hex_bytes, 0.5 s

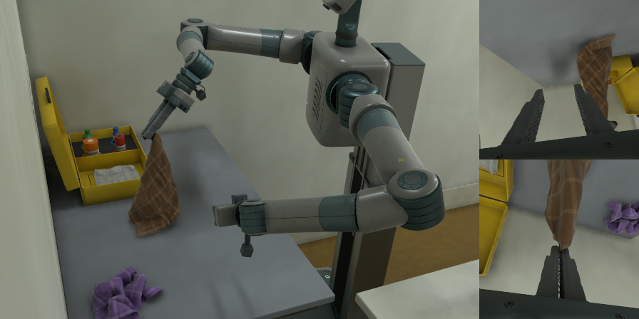R -249 725 1410, -57 71 -40, 56 -2 -83, 3. L -4 816 1165, -26 50 83, -95 0 -30, 50. Base. Camera 1045, 2 49 87, 100 -4 0

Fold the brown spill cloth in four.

6C894B3766206E6621F918008008008008008009C8800800800
